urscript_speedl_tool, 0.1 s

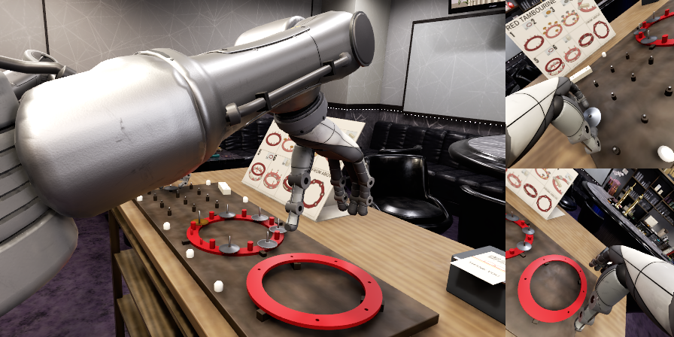R 103 184 509, 0 100 0, 80 0 59, 104, tips 9 -10 133, 25 112 135, 7 113 135, -11 113 131. L -246 346 1129, 3 99 -13, -97 0 -23, 27, tips 15 -21 122, 17 -80 124, 7 -47 80, -11 -43 71. Camera 376, 1 24 97, 100 -3 0

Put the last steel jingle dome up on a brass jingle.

speedl(in_tool([0.000, 0.000, 0.000, 0.00, 0.00, 0.00]), a=5) # right
rq_move(0) # right
set_thumb([0.000, 0.000, 0.000]) # right
set_index([0.000, 0.000, 0.000]) # right
set_middle([0.000, 0.000, 0.000]) # right
set_ring([0.000, 0.000, 0.000]) # right
speedl(in_tool([0.005, -0.003, 0.000, 0.00, 0.00, 0.00]), a=5) # left
rq_move(203) # left
set_thumb([0.010, -0.030, 0.000]) # left
set_index([0.010, 0.040, 0.000]) # left
set_middle([0.000, 0.000, 0.000]) # left
set_ring([0.000, 0.000, 0.000]) # left
